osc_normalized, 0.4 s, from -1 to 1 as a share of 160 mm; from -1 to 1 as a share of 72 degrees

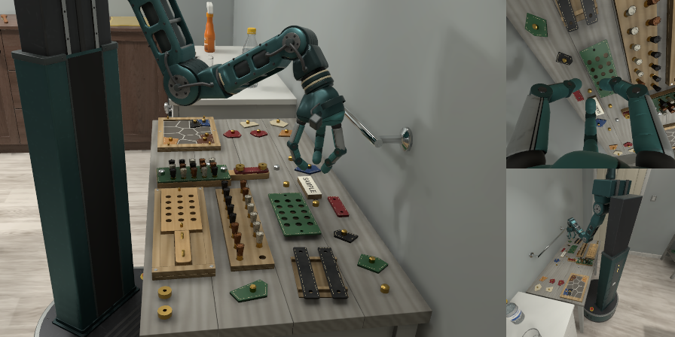R 528 27 159, 0 0 -100, -96 28 0, 33, tips 0 -25 152, 21 12 152, -22 12 152. Base. Camera 821 -853 576, -40 81 -43, 89 46 5

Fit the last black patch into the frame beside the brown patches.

[0.001, 0.000, -0.227, 0.000, 0.000, 0.000, 0.55, 0.000, 0.000, 0.000, 0.000, 0.000, 0.000, 0.000, 0.000, 0.000, 0.000, 0.000, 0.000]
